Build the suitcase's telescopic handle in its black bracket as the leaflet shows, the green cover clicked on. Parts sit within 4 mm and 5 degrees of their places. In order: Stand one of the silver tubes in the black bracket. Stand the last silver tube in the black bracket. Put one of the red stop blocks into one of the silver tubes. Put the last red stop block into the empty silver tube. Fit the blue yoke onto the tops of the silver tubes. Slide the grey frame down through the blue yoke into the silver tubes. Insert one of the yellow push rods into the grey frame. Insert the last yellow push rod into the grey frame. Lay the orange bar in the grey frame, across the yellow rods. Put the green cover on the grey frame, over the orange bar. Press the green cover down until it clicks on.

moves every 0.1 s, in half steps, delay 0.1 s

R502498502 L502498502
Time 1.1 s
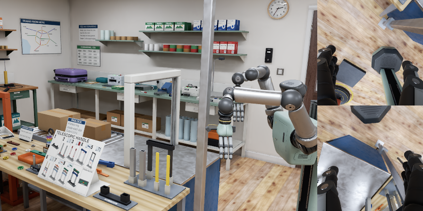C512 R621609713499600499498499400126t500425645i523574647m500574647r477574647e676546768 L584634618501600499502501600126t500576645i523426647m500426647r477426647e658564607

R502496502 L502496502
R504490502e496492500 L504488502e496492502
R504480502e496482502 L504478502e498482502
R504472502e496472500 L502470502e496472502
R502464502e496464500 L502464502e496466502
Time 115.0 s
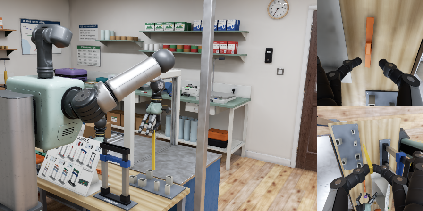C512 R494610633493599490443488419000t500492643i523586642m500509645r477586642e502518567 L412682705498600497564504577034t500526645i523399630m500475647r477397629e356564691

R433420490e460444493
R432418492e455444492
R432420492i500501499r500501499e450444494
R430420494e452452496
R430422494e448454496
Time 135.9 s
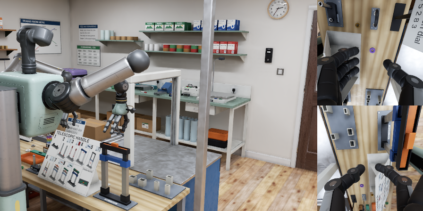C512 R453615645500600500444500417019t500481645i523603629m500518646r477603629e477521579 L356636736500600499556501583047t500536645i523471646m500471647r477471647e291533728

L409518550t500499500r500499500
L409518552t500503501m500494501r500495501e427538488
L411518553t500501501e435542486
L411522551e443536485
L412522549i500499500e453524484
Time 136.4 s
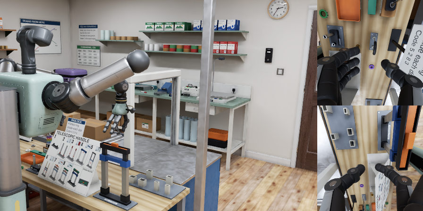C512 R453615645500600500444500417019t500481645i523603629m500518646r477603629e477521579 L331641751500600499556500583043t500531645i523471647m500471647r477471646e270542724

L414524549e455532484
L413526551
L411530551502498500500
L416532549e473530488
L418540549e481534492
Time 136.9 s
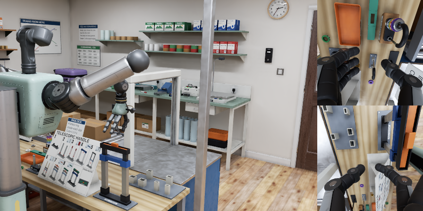C512 R453615645500600500444500417019t500481645i523603629m500518646r477603629e477521579 L307649765500600500556500583044t500531645i523471647m500470646r477471646e257550719

L422546548e494532499
L430552546e505528506
L434562545e513532511
L446574540e525536516
L459582535e532544523
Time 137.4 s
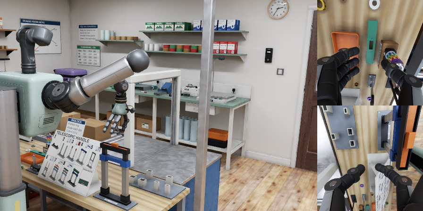C512 R453615645500600500444500417019t500481645i523603629m500518646r477603629e477521579 L287665778500600499556501583044t500531645i523471647m500470646r477471646e256559719

L476578528
L489570517
L497550508
L502530502
L502512500
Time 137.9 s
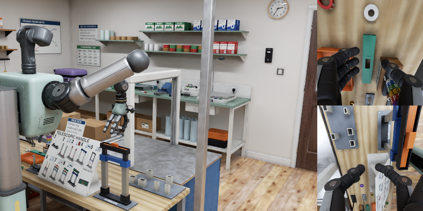C512 R453615645500600500444500417019t500481645i523603629m500518646r477603629e477521579 L282683784500600499556501583044t500531645i523471647m500470646r477471646e264569724

hold
hold
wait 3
L502496496
hold
hold
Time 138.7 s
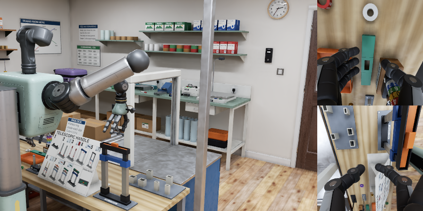C512 R453615645500600500444500417019t500481645i523603629m500518646r477603629e477521579 L282684784500600500556500583044t500531645i523471647m500470646r477471646e265570724

hold
L492510495
L486524495
L488534495
L496538496
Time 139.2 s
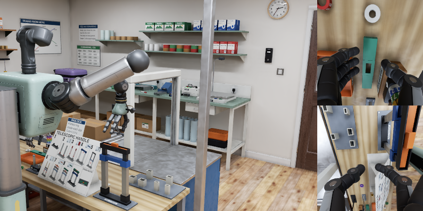C512 R453615645500600500444500417019t500481645i523603629m500518646r477603629e477521579 L281688784500600500556500583044t500531645i523471647m500470646r477471646e265571724

L498540496
L500540498
L500536498
L500526498
L500514496
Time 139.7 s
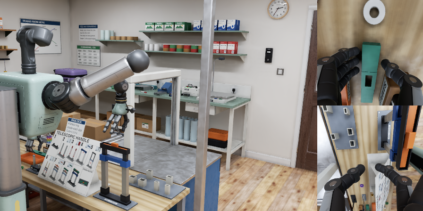C512 R453615645500600500444500417019t500481645i523603629m500518646r477603629e477521579 L280699784500600500556500583044t500531645i523471647m500470646r477471646e270578726

hold
hold
hold
R500484498 Lt500498500i500502500m500502500r500501500
R500468498 Lt500495500i500505500m500505500r500504500
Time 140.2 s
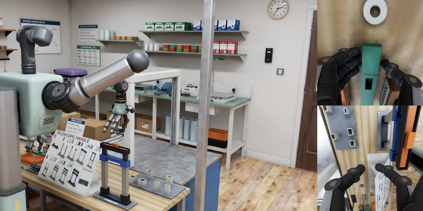C512 R453615645500600500444500417019t500481645i523603629m500518646r477603629e477521579 L280700784500600500556500583044t500531645i523471647m500470646r477471646e271579726

R500456496 L500498498t500495500
R500452496 Lt500495500i500505500m500505500r500504500
R500460498 Lt500495499i500502500m500502500r500502500
R500470496 Lt500482494i500509498m500509498r500509498
R500484496 Lt500470487i500516495m500515495r500515496
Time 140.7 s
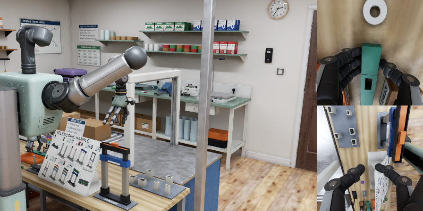C512 R453604645500600500444500417019t500481645i523603629m500518646r477603629e475517576 L280701784500600500556500583033t500526645i523476647m500475647r477475646e271579726

L500496498t500471486i500517494m500517494r500516495
L500488498t500475489i500516495m500516495r500515496
L500480496t500479492i500514496m500514496r500513496
L500472496t500481493i500513496m500512497r500512497
L500466498t500483494i500512497r500511497
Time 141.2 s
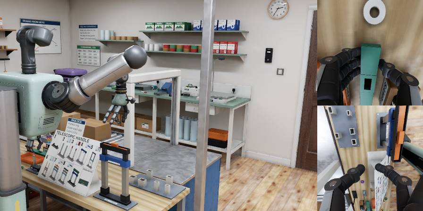C512 R453603645500600500444500417019t500481645i523603629m500518646r477603629e474517576 L280698784500600500556500583029t500523644i523476646m500476646r477476646e270578725

L500458498t500483494m500511497
L500452496t500484495i500511497m500510497r500510497
L502448496t500485495i500510497r500509497
L502448496500498500500t500486496m500509498r500508498
L507446485t500487496i500509498m500508498
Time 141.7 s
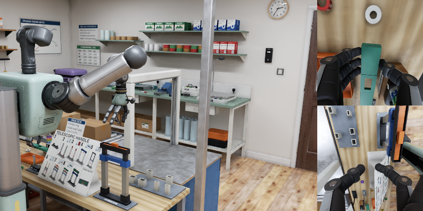C512 R453603645500600500444500417019t500481645i523603629m500518646r477603629e474517576 L280686784500600500556500583030t500524644i523477646m500476646r477476646e265572724

L513444471i500508498r500507498
L522432460t500488496m500507498
L530420450i500507498e458466474
L539414445t500489497r500506499e464468473
L543416443
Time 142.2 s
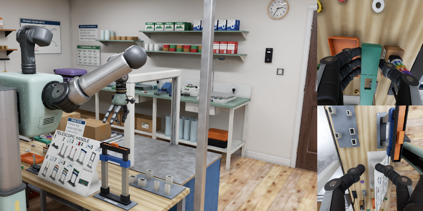C512 R453603645500600500444500417019t500481645i523603629m500518646r477603629e474517576 L286669775500600501555500583030t500524645i523477646m500476646r477476646e254564718

L551420444
L557424445498502500500m500506499
L563428443t500490497i500506499
L567434442
L571440442m500505499r500505499
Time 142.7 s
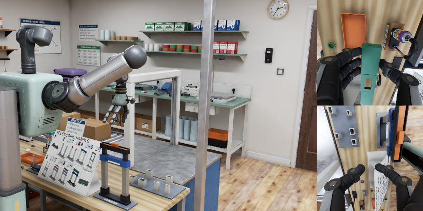C512 R453603645500600500444500417019t500481645i523603629m500518646r477603629e475517576 L301648760500600501556499583031t500525645i523477646m500476647r477476646e248559713

L569448446t500491498i500506499e525468516
L543468464t500492498i500505499r500504499e523472514
L515486487t500493498m500504499e511486507
Lt500494498i500504499
Lr500503499
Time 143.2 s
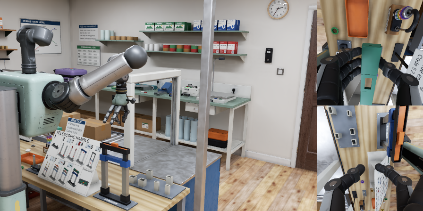C512 R453603645500600500444500417019t500481645i523603629m500518646r477603629e475517576 L313639751500600500556500583031t500525645i523477647m500476647r477476647e251554716

Lm500503499
hold
R502500498 Lt500492498m500504499r500504499
R504500498 Lt500491498i500505499m500505499r500505499
Lt500490497
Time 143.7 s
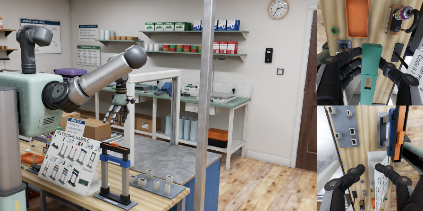C512 R453603645500600500444500417019t500481645i523603629m500518646r477603629e475517576 L313639751500600500556500583031t500525645i523477647m500476647r477476647e251554716

hold
Lt500492498
hold
L517488483t500493498m500504499r500504499
L550472458i500504499e529476516
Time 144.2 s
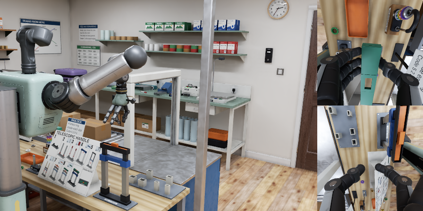C512 R453603645500600500444500417019t500481645i523603629m500518646r477603629e475517576 L313639751500600500556500583031t500525645i523477647m500476647r477476647e251554716

L573462442t500494498e546458524
L584460435e554446525
L582466431e562438521
L578470430498502500500t500492498e566446522
L576474428t500491498i500505499m500505499e570458522
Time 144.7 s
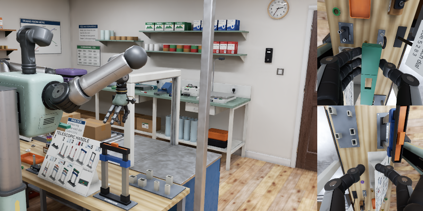C512 R453603645500600500444500417019t500481645i523603629m500518646r477603629e475517576 L333630736500600501556500583032t500525645i523477647m500476647r477476647e262543721

L575480424r500505498e575460518
L573482420t500490497i500506498e581450511
L569482418t500491498e584452507
L566482413500500500500t500492498i500505499r500504499e584462507
L560484409e586472503
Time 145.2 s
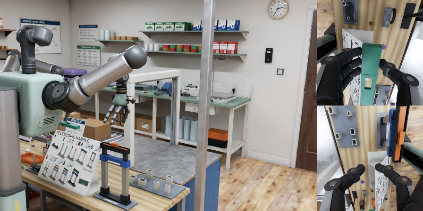C512 R453603645500600500444500417019t500481645i523603629m500518646r477603629e475517576 L354625715500600500556500583031t500525645i523477646m500477647r477477646e283530725

L554486408e584474499
L548486406m500504499e585476495
L544486403e585476489
L543486401498502500500t500492498i500504499e590478484
L539486401t500493498e588478477
